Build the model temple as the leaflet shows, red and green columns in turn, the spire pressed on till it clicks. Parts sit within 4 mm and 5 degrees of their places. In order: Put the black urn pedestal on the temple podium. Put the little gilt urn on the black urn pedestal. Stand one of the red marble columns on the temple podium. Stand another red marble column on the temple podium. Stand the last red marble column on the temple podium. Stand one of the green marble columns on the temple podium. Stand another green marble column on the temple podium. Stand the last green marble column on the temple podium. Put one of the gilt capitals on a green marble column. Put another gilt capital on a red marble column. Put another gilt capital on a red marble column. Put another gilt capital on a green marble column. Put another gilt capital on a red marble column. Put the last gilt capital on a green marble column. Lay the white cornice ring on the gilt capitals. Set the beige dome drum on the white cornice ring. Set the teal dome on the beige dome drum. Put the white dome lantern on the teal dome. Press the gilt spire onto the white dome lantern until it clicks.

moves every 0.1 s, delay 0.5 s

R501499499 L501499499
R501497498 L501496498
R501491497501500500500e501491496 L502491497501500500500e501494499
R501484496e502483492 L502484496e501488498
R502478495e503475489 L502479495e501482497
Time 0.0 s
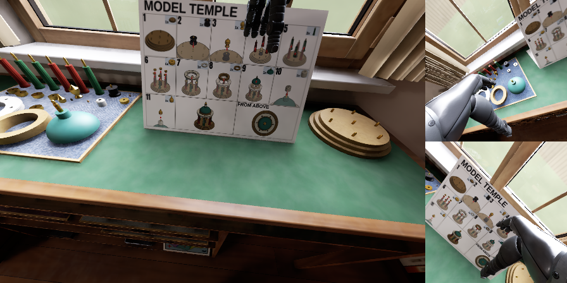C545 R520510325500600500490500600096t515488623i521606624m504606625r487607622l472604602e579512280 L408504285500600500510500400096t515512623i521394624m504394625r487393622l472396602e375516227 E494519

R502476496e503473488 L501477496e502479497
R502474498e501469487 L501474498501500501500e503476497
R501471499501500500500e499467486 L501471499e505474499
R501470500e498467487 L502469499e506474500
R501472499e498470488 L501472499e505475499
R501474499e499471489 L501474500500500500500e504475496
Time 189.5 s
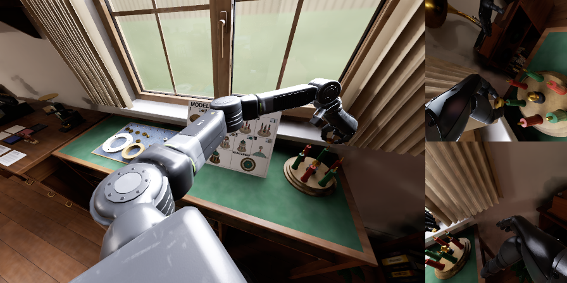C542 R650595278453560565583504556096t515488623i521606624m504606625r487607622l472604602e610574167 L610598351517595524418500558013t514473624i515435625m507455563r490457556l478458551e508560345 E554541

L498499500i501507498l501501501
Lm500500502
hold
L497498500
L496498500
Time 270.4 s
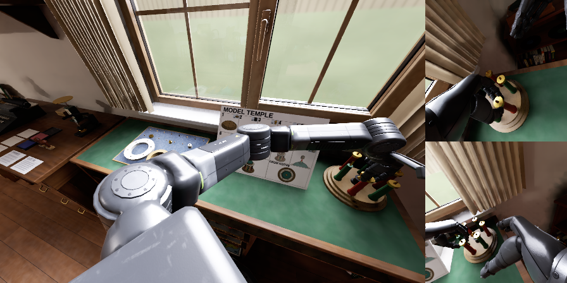C542 R650596279453560565583504556096t515488623i521606624m504606625r487607622l472604602e610574167 L628611317502600497402502483020t514472624i524437626m506437625r490457556l478458551e525573328 E554541

L498490501t500507500i500491500m500492500r500502503l501502502e501492502
L496481501t501505500i499492499r500503504l500501502
L487476505i499495499r500502507l500501504
L478478508l500501503
L476483510r500500504l501503504
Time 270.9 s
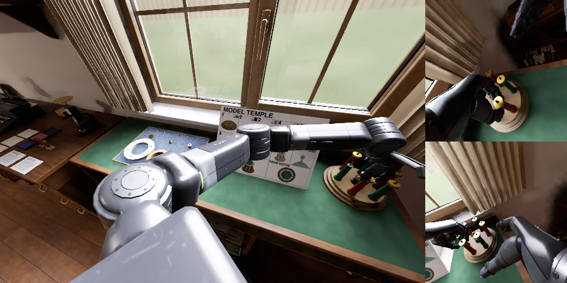C542 R650596279453560565583504556096t515488623i521606624m504606625r487607622l472604602e610574167 L628610317502600497401502483026t514475625i525434626m506434625r490457556l478458551e525573328 E554541

L481489507r500500502l501502503
L489495503r500500502l501501504
Lr500500502
hold
hold
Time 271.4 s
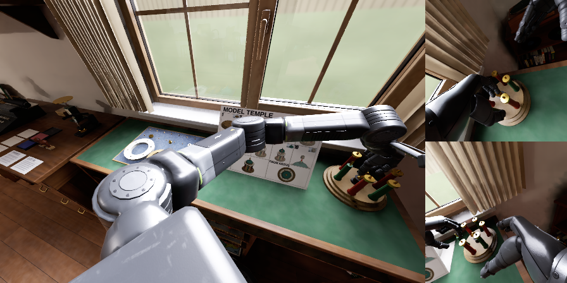C542 R650595279453560565583504556096t515488623i521606624m504606625r487607622l472604602e610574167 L622602319503600498402502483038t515480625i524427625m506427625r490459563l478460555e522570333 E554541

hold
L487496505t500505500i500495500m500495500
L473493510
L458490516500499500500
L448490519500498501500
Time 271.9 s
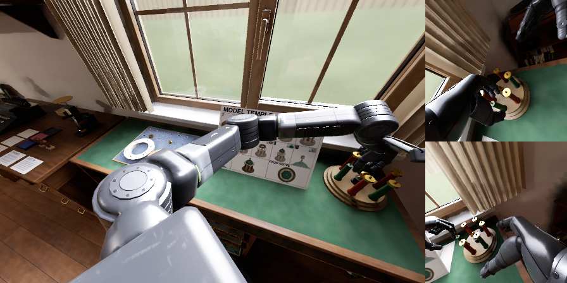C542 R650595279453560565583504556096t515488623i521606624m504606625r487607622l472604602e610574167 L619600320502600497402502483039t515480625i524427625m506427625r490460566l479461559e518569336 E554541

L443491521e453499526
L442493521500499501500e449498524
L442494520500499501500e447498520
L442495519500499501500e445498516
L442496519500499501500
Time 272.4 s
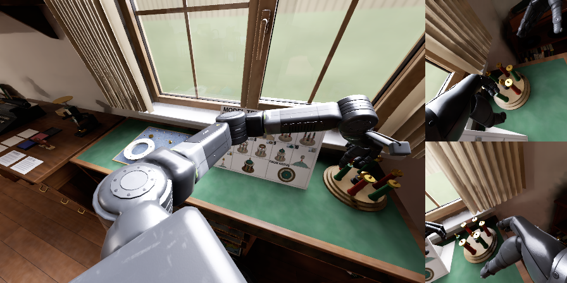C542 R650595279453560565583504556096t515488623i521606624m504606625r487607622l472604602e610574167 L607597325503600498402502482048t515485625i524422625m506422625r490460566l479461560e510570342 E554541

L442496519500499501500
L441498519500499501500
L441498519500499501500
L441498519500498501500
L442498519
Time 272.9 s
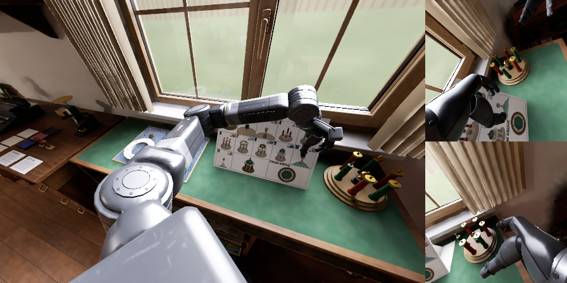C542 R650595278453560565583504556096t515488623i521606624m504606625r487607622l472604602e610574167 L578594335502600499402502480048t515485625i524422625m506422625r490460566l479461560e484570353 E554541

L442499518500499501500
L442498518500499501500
L442498519500499501500
L443498518500498501500
L445499518500495501500
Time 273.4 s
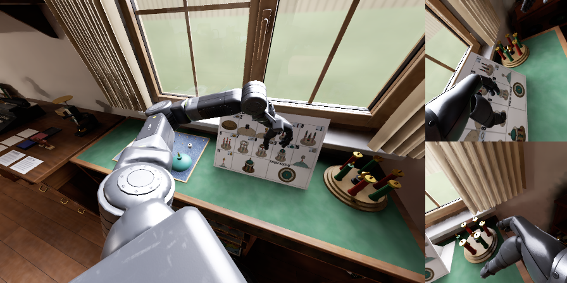C542 R650595279453560565583504556096t515488623i521606624m504606625r487607622l472604602e610574167 L549594345501600499403501477048t515485625i524422625m506422625r490460566l479461560e453566354 E554541

L447500517500490501500e457470463
L449501518500485500500e464473462
L452502518500481500500e469477463
L453504518500479500500e475479465
L455505518500479500500
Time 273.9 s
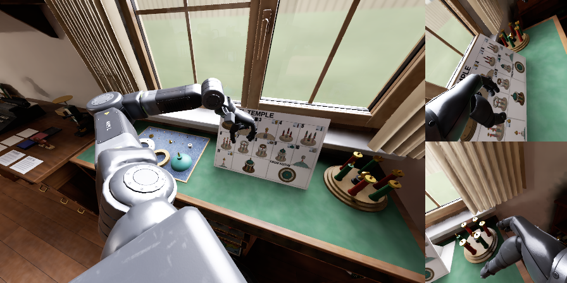C542 R650595279453560565583504556096t515488623i521606624m504606625r487607622l472604602e611574167 L520593354500600500403500474048t515485625i524422625m506422625r490460566l479461560e422552343 E554541

L455505520500479500500
L455507521500479501500
L456508521500479501500
L457509521500480501500
L457510523500480500500
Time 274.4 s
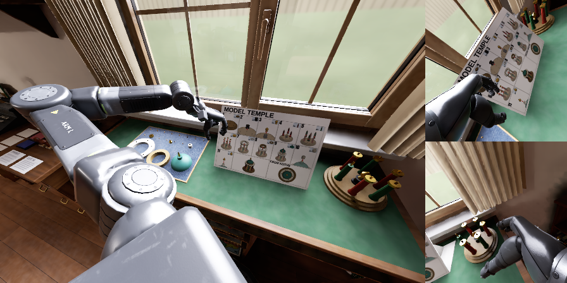C542 R650595279453560565583504556096t515488623i521606624m504606625r487607622l472604602e611574167 L495595364501600500415501447048t515485625i524422625m506422625r490460566l479461560e404538324 E554541

L457511523500479500500e495498488
L458512523500479501500e497501493
L459512524500479501500
L459513524501479501500
L459513524501479500500
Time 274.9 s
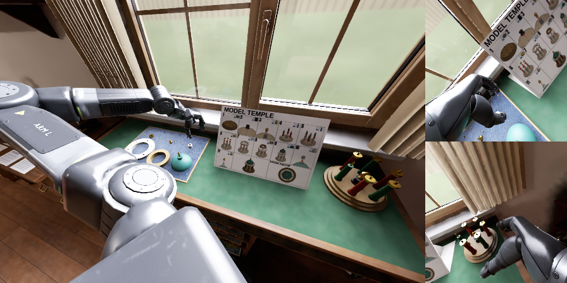C542 R650595279453560565583504556096t515488623i521606624m504606625r487607622l472604602e611574168 L473600375500600500440500420048t515485625i524422625m506422625r490460566l479461560e397531311 E554541

L460513524500480500500
L459513524500479501500
L459514524500479501500e501509508
L459513524501479501500
L460513524501479500500
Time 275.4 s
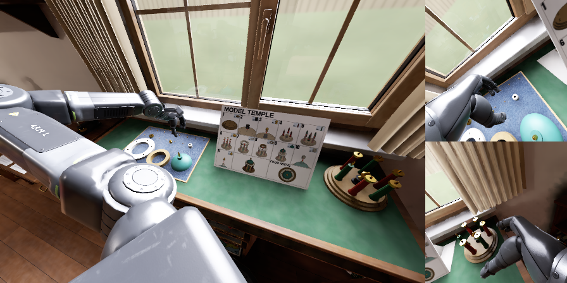C542 R650595279453560565583504556096t515488623i521606624m504606625r487607622l472604602e611574167 L451606387500600500473500404048t515485625i524422625m506422625r490460566l479461560e396530308 E554541

L459513524500479501500
L460513524500479501500
L459513524500479501500
L460513523501479500500
L461514523501481500500
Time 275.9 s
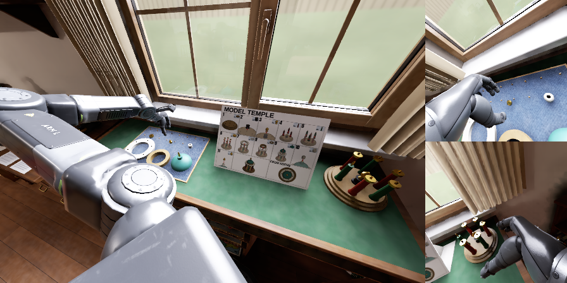C542 R650595279453560565583504556096t515488623i521606624m504606625r487607622l472604602e611574167 L430614400500600500509500400048t515485625i524422625m506422625r490460566l479461560e397534311 E554541

L462517522500486501500
L465519521500492501500
L475520515
L486519509
L495512503
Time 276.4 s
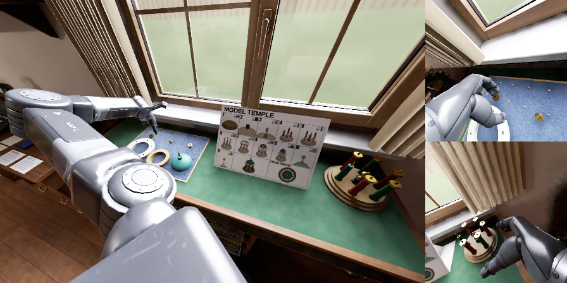C542 R650595279453560565583504556096t515488623i521606624m504606625r487607622l472604602e611574167 L409621412501600500545499410048t515485625i524422625m506422625r490460566l479461560e401538320 E554541

hold
hold
hold
hold
hold
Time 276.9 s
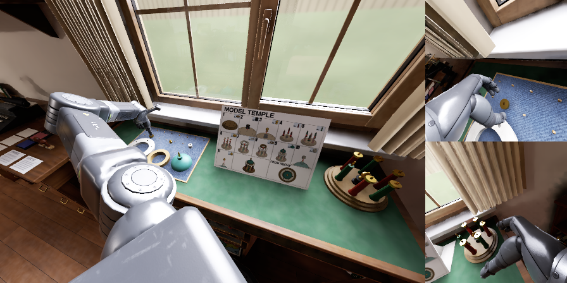C542 R650595278453560565583504556096t515488623i521606624m504606625r487607622l472604602e611574167 L396631420500600499553499415048t515485625i524422625m506422625r490460566l479461560e407545329 E554541

L502499499
hold
L502498499
hold
hold
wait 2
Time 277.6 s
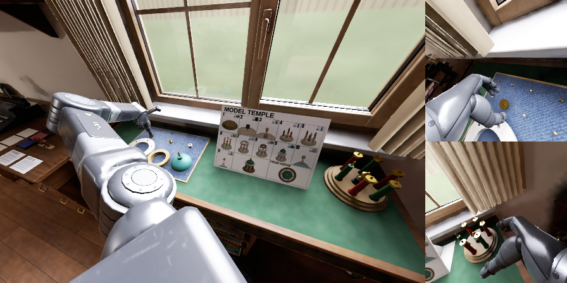C542 R650595278453560565583504556096t515488623i521606624m504606625r487607622l472604602e611574167 L396632420500600500553500415048t515485625i524422625m506422625r490460566l479461560e407546330 E554541

hold
L499507500t500493500i500505500m500505500
L499515501
L499518500t500493500i500505500m500505500
L500514500t500495500i500505500m500505500
L500507499t500495500i500504500m500505500
L501502499t500495500i500505500m500505500
Lt500495500i500505500m500505500
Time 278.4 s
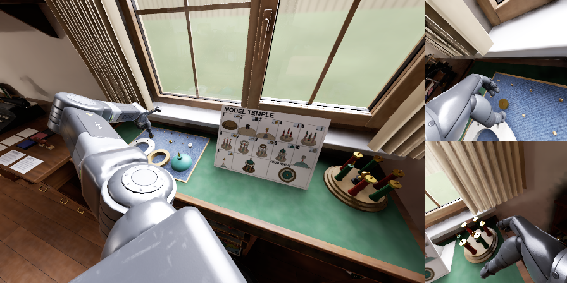C542 R650595279453560565583504556096t515488623i521606624m504606625r487607622l472604602e611574167 L396634420500600500553500415043t515482625i524424625m506424625r490460566l479461560e408546330 E554541

Lt500495500m500505500
Lt500499500i500505500m500505500
Li500505500m500505500
Lt500497499i500501500m500501500
Lt501491498i500501499m500502499r500500499l500499499
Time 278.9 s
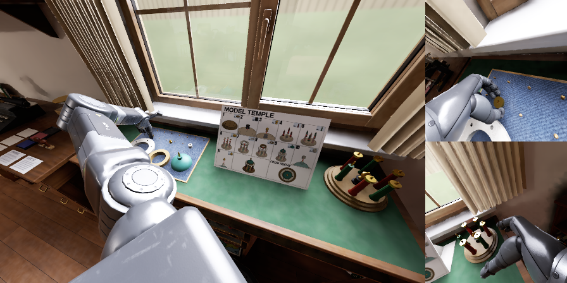C542 R650595279453560565583504556096t515488623i521606624m504606625r487607622l472604602e611574167 L395639420500600500553500415028t515474625i524431625m506432625r490460566l479461560e410548333 E554541

Lt501485496i499503499m500504498r500500497l500500498
Lt502482495i499506498m500506497l501500497
L500496500m500507497r500500497l501500497
L500492500t501484496i499507498r500500497
L500488500r500500497l500500497
L500485499r500500497
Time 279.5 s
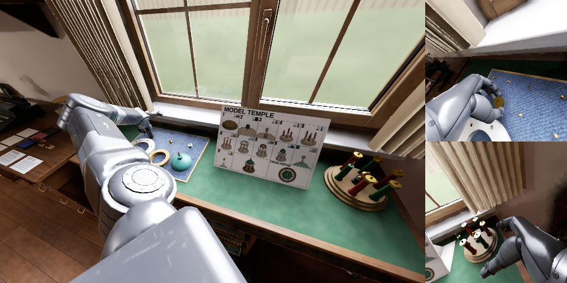C542 R650595279453560565583504556096t515488623i521606624m504606625r487607622l472604602e611574167 L395639420500600500553500415022t515473625i524435625m506436626r490460565l479461559e410548333 E554541

L501485499r500500497l500500498
L501486499e494499493
L503485498r500499498l500499498
L506483496
L512482493
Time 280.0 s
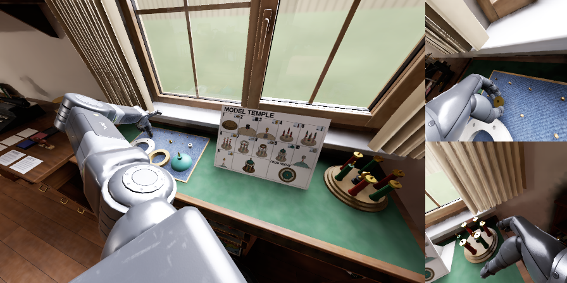C542 R650595279453560565583504556096t515488623i521606624m504606625r487607622l472604602e611574167 L395636420500600500553500415021t515471625i524435625m506436625r490460561l479461555e409548332 E554541

L518482490r499499499l500499499
L518485490
L513489492
L507495496r500499499l500499499
L503498498
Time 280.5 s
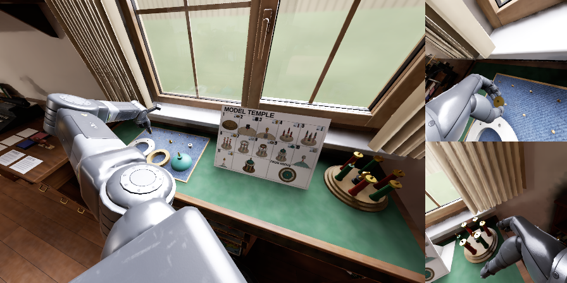C542 R650595278453560565583504556096t515488623i521606624m504606625r487607622l472604602e611574167 L397629420500600500553500415021t515471625i524435625m506436625r491459558l479460552e406545328 E554541

hold
hold
hold
L510494494500504500500
L520489489500509500500
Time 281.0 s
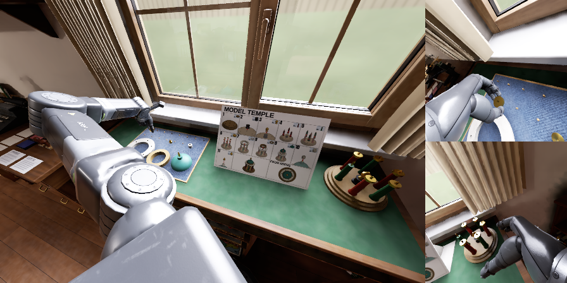C542 R650595278453560565583504556096t515488623i521606624m504606625r487607622l472604602e611574167 L403624416500600500553500415021t515471625i524435625m506436625r490458556l478459551e403542325 E554541

L531485483500514500500
L537485479500518500500
L542484477500520500500
L543484476500521499500
L543484477500521499500e492494484
L543485477500521500500
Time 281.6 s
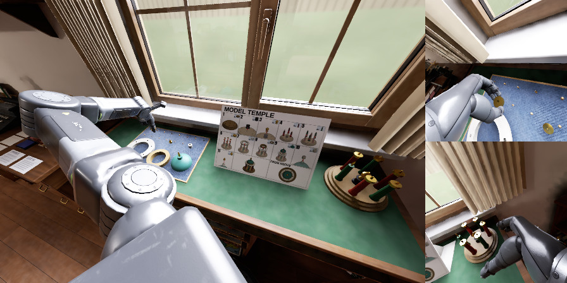C542 R650595278453560565583504556096t515488623i521606624m504606625r487607622l472604602e611574167 L408622413500600500546500411021t515471625i524435625m506436625r490458556l478458551e402540322 E554541

L543485477500521500500
L543484476499521500500
L542484476499521499500
L543484476500521499500
L542484477500521499500
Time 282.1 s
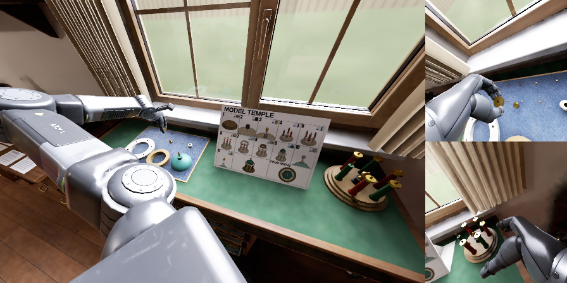C542 R650595279453560565583504556096t515488623i521606624m504606625r487607622l472604602e611574167 L429614402500600500513500401021t515471625i524435625m506436625r490458556l478458551e398535314 E554541

L543484477499521500500e500500500
L543485476499521500500
L543485476500520499500
L544486477500521499500
L544487478500521500500
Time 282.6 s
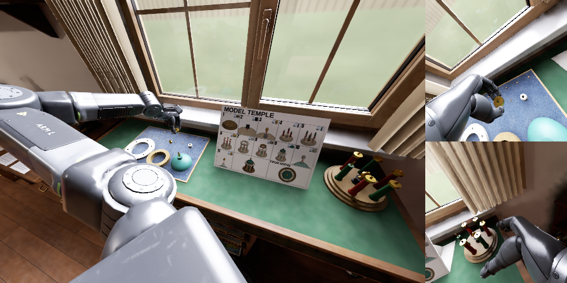C542 R650595279453560565583504556096t515488623i521606624m504606625r487607622l472604602e611574167 L450607390500600500476500403021t515471625i524435625m506436625r490458556l478458551e397532310 E554541

L544488477499521500500
L544489477499520500500
L544490478500521499500e509514521
L545491478500521499500
L546492479500521499500
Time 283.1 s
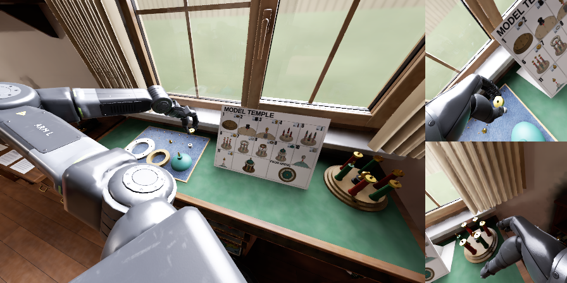C542 R650595279453560565583504556096t515488623i521606624m504606625r487607622l472604602e611574167 L472600379500600500443500418021t515471625i524435625m506436625r490458556l478458551e397532311 E554541

L546494478500521500500
L546495479500521500500
L546495479500519500500
L549496479500515499500
L552498478500510499500
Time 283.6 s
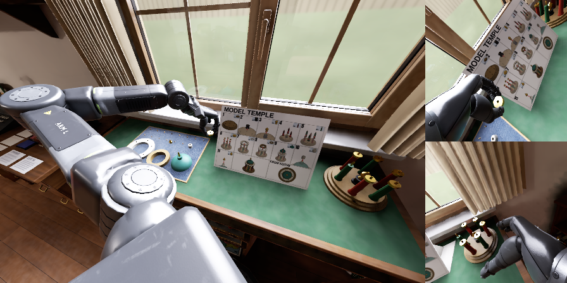C542 R650595279453560565583504556096t515488623i521606624m504606625r487607622l472604602e611574167 L494595367500600500417500444021t515471625i524435625m506436625r490458556l478458551e402537321 E554541

L554499477
L555499477500502500500
L556499477
L556499476500501499500e564524521
L555499476500501499500e564518515
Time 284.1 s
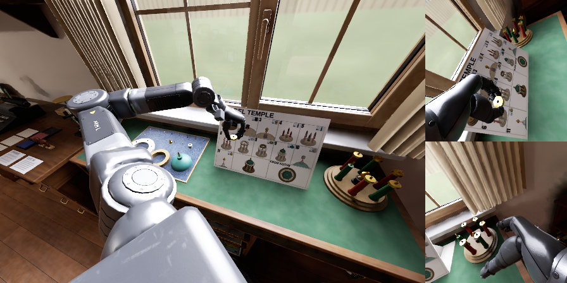C542 R650595279453560565583504556096t515488623i521606624m504606625r487607622l472604602e611574167 L518593357500600500404500473021t515471625i524435625m506436625r490458556l478458551e415548338 E554541

L555499476500502500500e565514511
L555500477
L555500478501501499500
L555499480501501499500
L556500481500502499500
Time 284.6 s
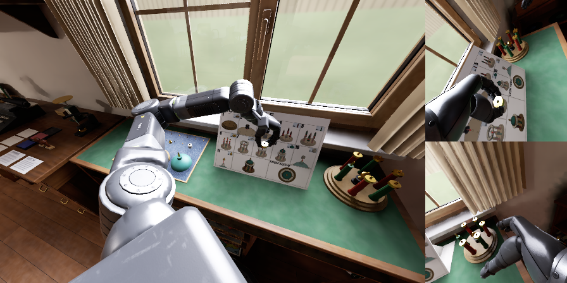C542 R650595279453560565583504556096t515488623i521606624m504606625r487607622l472604602e610574167 L546594345500600499403500477021t515471625i524435625m506436625r490458556l478458551e444563353 E554541

L557500484
L557501488500501499500
L558501493501501499500
L559502497501502499500
L557503502
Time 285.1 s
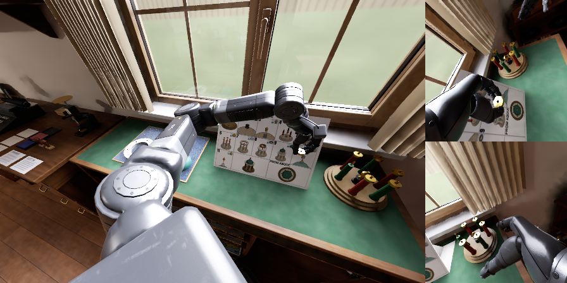C542 R650595278453560565583504556096t515488623i521606624m504606625r487607622l472604602e610574167 L575594334500600499402500479021t515471625i524435625m506436625r490458556l478458550e476569355 E554541

L554505506500501499500e544491473
L545507507e536491475
L534509507
L521514506
L513515505t502485496
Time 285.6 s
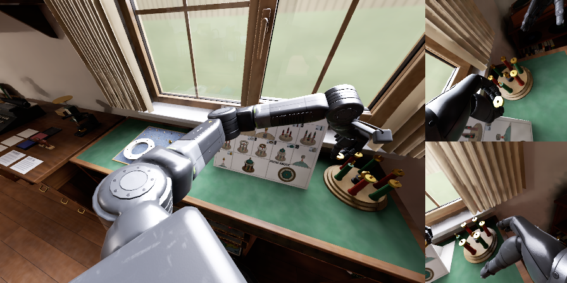C542 R650595278453560565583504556096t515488623i521606624m504606625r487607622l472604602e610574167 L605595330500600499402500482021t515471625i524435625m506436625r490458556l478458550e505569346 E554541

L505512503
hold
L498499501
hold
hold
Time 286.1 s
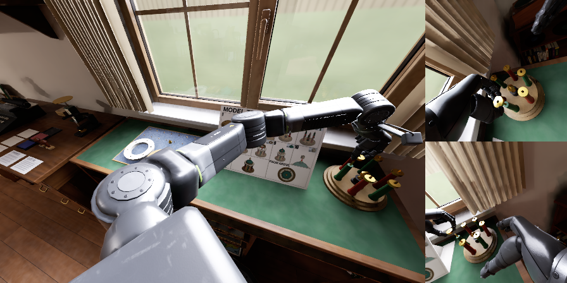C542 R650595279453560565583504556096t515488623i521606624m504606625r487607622l472604602e610574167 L624601332500600499401500483021t515471625i524435625m506436625r490458556l478458550e522566334 E554541

hold
hold
L497499501
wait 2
L498498500
hold
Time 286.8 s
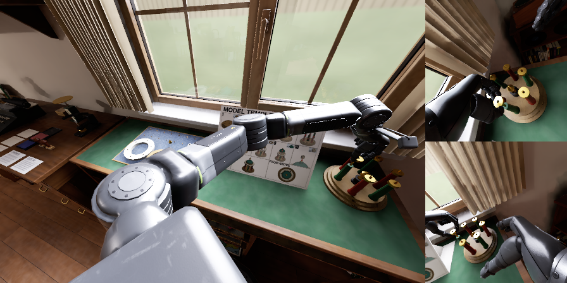C542 R650595278453560565583504556096t515488623i521606624m504606625r487607622l472604602e610574167 L625603333501600499402500483021t515471625i524435625m506436625r490458556l478458550e523567333 E554541

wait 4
L498500500
L498502500
L498506501
L498509501
L498510500
L499510500
L499510500
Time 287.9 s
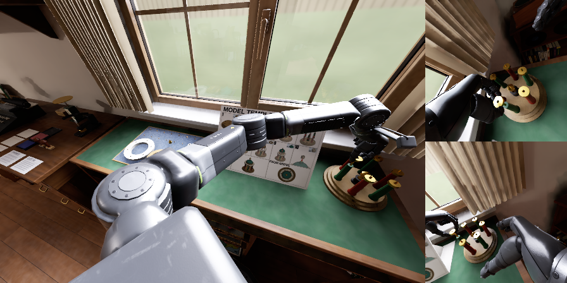C542 R650595278453560565583504556096t515488623i521606624m504606625r487607622l472604602e610574167 L624603333501600499402500483021t515471625i524435625m506436625r490458556l478458550e522567333 E554541

L498510500
L498506500
hold
hold
hold
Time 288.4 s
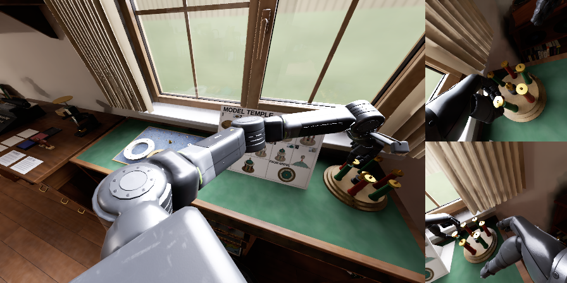C542 R650595278453560565583504556096t515488623i521606624m504606625r487607622l472604602e610574167 L624608333501600499402500483021t515471625i524435625m506436625r490458556l478458550e522570333 E554541

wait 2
Lt500493498i499504499m500504498
L499498500t500501500i500501500m500501500
Li500499500m500499500
Lt500501500i500498500m500498500
Lt500501500i500497500m500497500
L498497500t500502500i500497500m500497500
L497489500t500507500i500493500m500493500r500500503l500501503
L495479500t500506500i500495500r500501504
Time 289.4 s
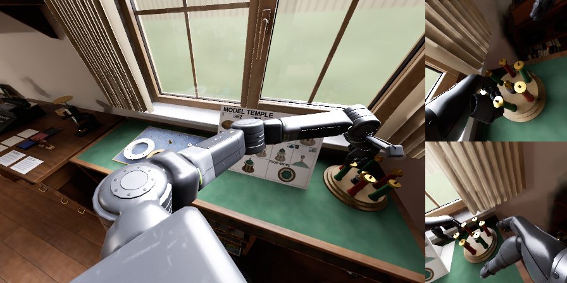C542 R650595279453560565583504556096t515488623i521606624m504606625r487607622l472604602e610574167 L624610333501600499402500483023t515473625i524435625m506436625r490458556l478458550e522571333 E554541

L490477499r500503504l501502506
L486482499i500499500r500501505l501501503
L489490499r500501505l500500502
Lr500500504l500500502
hold
Lr500500502
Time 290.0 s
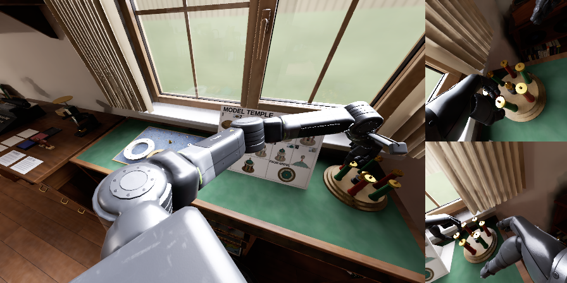C542 R650595278453560565583504556096t515488623i521606624m504606625r487607622l472604602e610574167 L624607333501600499402501483036t515479625i524428625m506428625r490458559l478459553e521570333 E554541

Ll500500502
L492496499t500505500i500495500m500494500
L480491498t500507500i500492500m500492500
L465488496l501500501e473500520
L452486495e463500525
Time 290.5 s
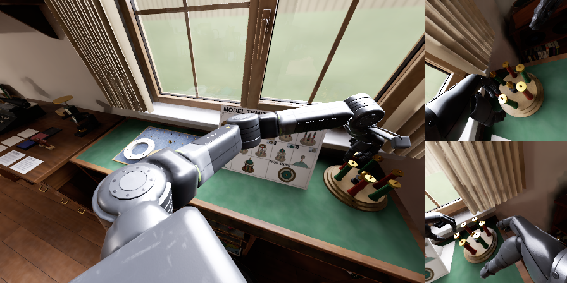C542 R650595278453560565583504556096t515488623i521606624m504606625r487607622l472604602e610574167 L620602332501600499402501483038t515480625i524427625m506427625r490460565l478460557e519569336 E554541

L443488495e456502526
L439490499500499501500e453503524
L439493504e450502521
L439493509499499501500e447500518
L440495512499499501500e444498515
